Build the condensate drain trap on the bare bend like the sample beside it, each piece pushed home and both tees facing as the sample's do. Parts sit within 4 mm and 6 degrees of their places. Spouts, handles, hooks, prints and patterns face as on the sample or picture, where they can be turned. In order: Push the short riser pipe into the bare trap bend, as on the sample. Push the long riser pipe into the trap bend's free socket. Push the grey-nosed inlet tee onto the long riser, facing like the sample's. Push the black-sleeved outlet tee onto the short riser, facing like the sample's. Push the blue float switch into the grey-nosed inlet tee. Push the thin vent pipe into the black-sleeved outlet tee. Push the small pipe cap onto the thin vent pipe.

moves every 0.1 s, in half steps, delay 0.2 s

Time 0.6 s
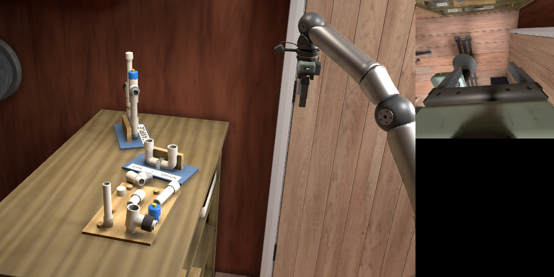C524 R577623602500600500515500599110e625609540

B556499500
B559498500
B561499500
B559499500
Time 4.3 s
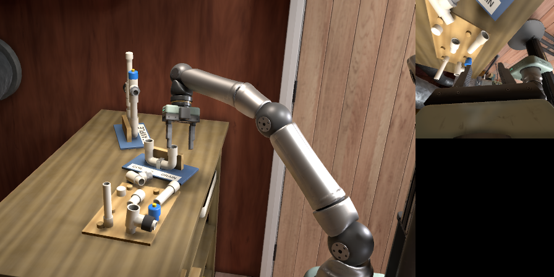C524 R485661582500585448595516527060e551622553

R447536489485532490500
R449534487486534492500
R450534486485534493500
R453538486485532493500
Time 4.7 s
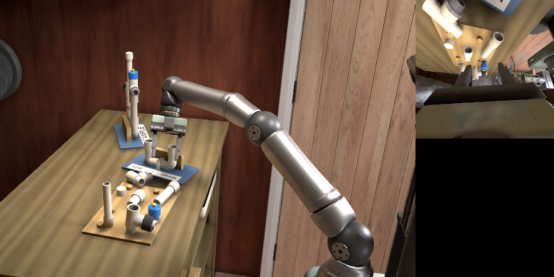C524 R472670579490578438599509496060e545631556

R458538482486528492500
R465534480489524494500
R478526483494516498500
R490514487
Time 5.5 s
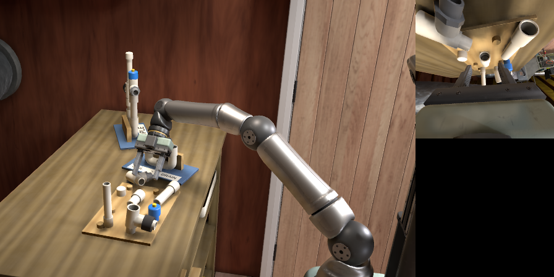C524 R459681573477571434595500468060e543633555

R500502497
R498514493
R494528485
R490542471
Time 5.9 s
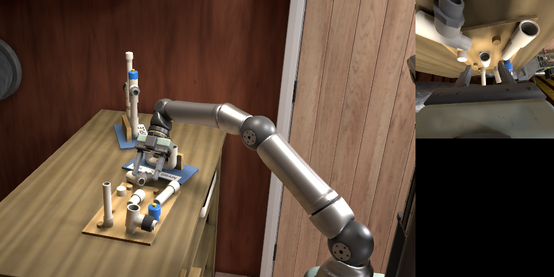C524 R459682573477571434595500468060e543632555

R487546459
R487538464
R491528475
R496516486500500500500
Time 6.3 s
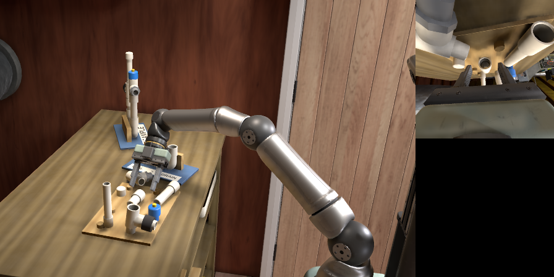C524 R457690567477571433595500468060e542631553

R499508492500500500460
R498504496500500500460
R498502499500500500460
R498502499500500500490
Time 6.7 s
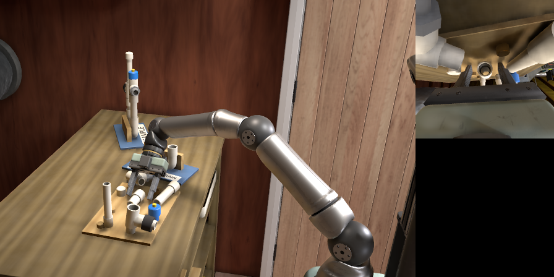C524 R456694563477571433595500468033e541631551

R500502500500500500490
R500502500500500500490
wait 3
R500492500
R502480501503500500500
R505468509512498497500
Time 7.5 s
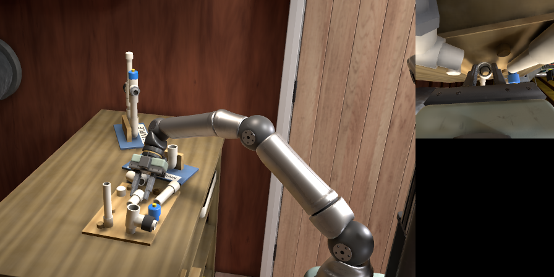C524 R456694563477571433595500468033e541631551

R509462520525496494500
R513462528533494493500
R515464535536494493500
R516468538536496493500
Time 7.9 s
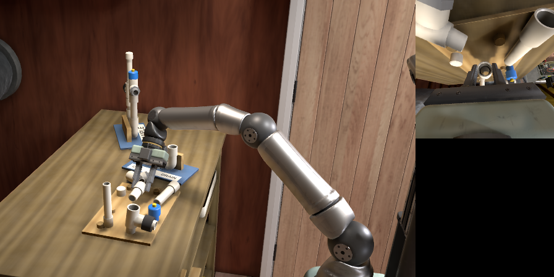C524 R457687566481580443595502470033e542628548

R517470539536496493500
R519470541536494493500
R521470542536494493500
R519472543536494493500
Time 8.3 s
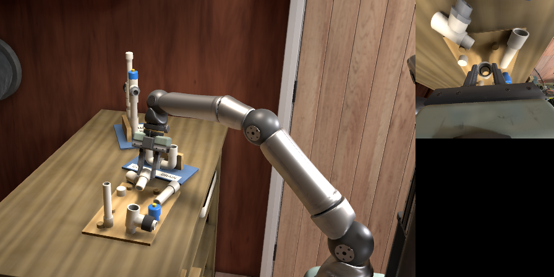C524 R462679576487595470597505476033e543622541

R518470542536494493500
R519472543537494491500
R519470543539494493500
R519470543538496494500
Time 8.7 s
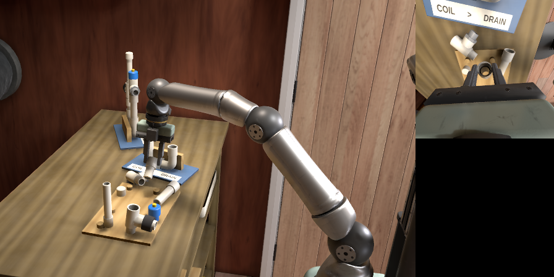C524 R466672586493600497598506482033e544618535

R521470545536496493500
R520470546536494493500
R518470545536494493500
R521468545538494494500
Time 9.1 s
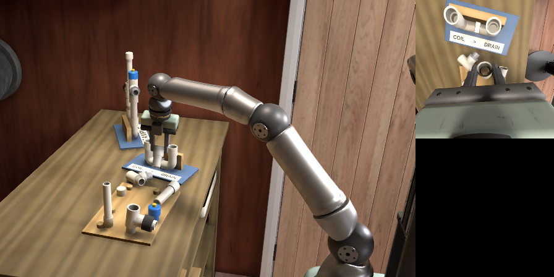C524 R470665596498597525599506488033e546614529

R518470545538494494500
R520470546537496491500
R520474546537496491500
R521478547536494493500
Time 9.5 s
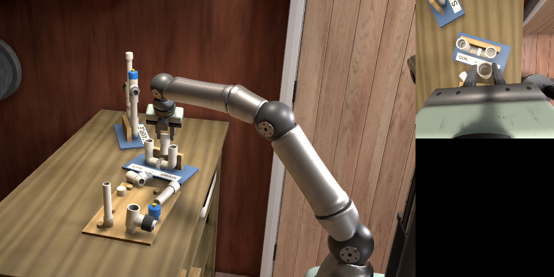C524 R474659605500587549600504493033e548611525

R521486545532496495500
R513500528521498496500
R506510512508498499500
hold
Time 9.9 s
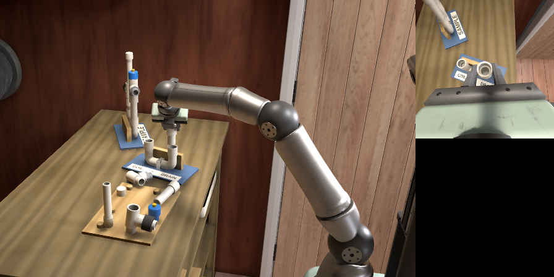C524 R478656615502572569600501496033e549609520

R502504501500500500500
hold
R500500500
R500500500
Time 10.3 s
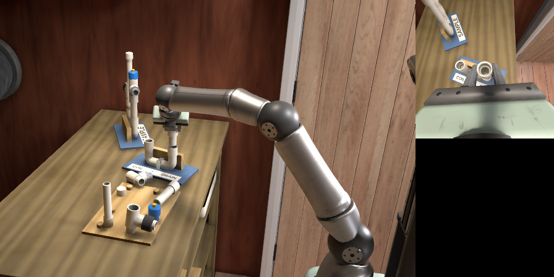C524 R479657616502571571600500497033e549609519

R500506500
R499512502
R499518502
R502520501
R501522498
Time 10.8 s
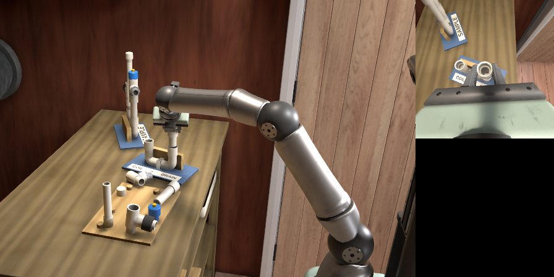C524 R479659616502571571600500497033e549609519

R500524500
R500528500497500500500
R500530500496500499500
R498540499494500498500
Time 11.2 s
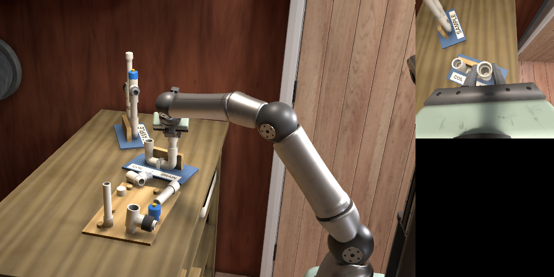C524 R479663616502571571600500497033e548609519

R498546499491500498500
R500550500
hold
hold
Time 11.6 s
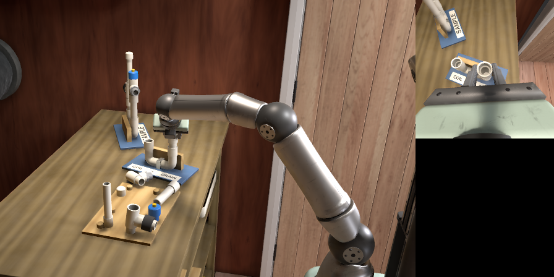C524 R479664616501570571600501497033e548609519

R500532500494500498500
R500514500496500499500
R500504500498500499500
R500498500
R500496500
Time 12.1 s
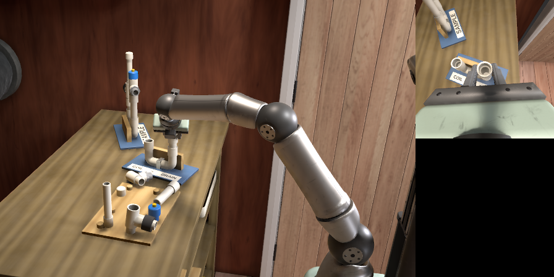C524 R479664616502571571600501497033e548609518

hold
hold
R500496500500500500522
hold
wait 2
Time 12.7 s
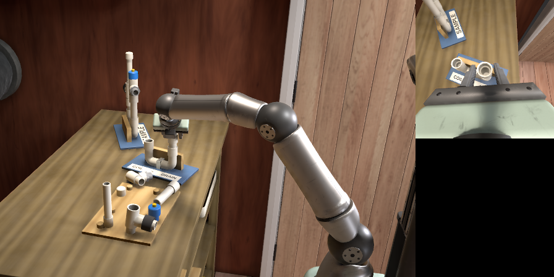C524 R479663616501570571600501497054e548609518

hold
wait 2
R499492492
R499482482497500500500
R501480470489502504500
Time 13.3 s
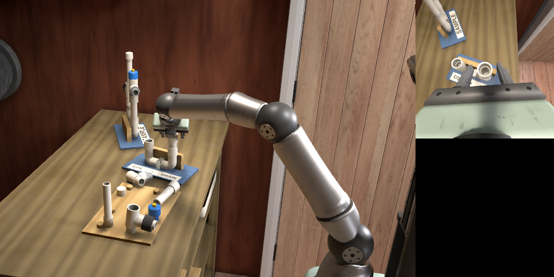C524 R479663615502571571600501497055e548609518

R503488464478504508500
R507502462471506510500
R510514462467508512500
R513522464464508513500
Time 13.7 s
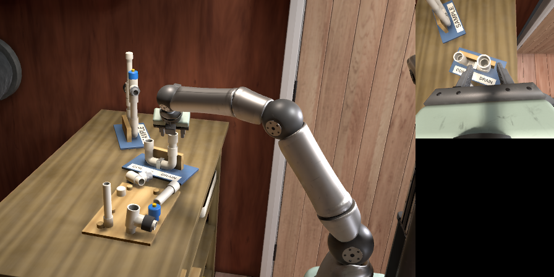C524 R479660609500578562600504495055e551607518

R513524467464508513506
R512526469464506513500
R511530470463506514500
R511530473464508513500
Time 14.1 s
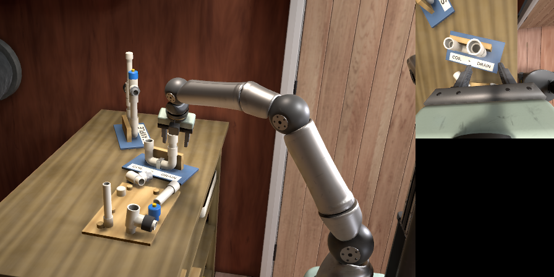C524 R482664601495592540598511487061e556605522

R511528473464508513500
R510530472466506514500
R508530473466506514500
R505528471464506513500
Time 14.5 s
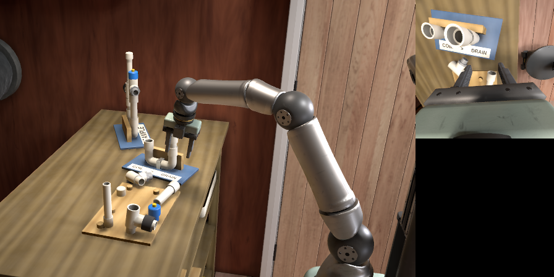C524 R485672594485598511596517476061e560604527

R505530474464508513500
R504530475464508513500
R501528476466506514500
R497526478467506512500
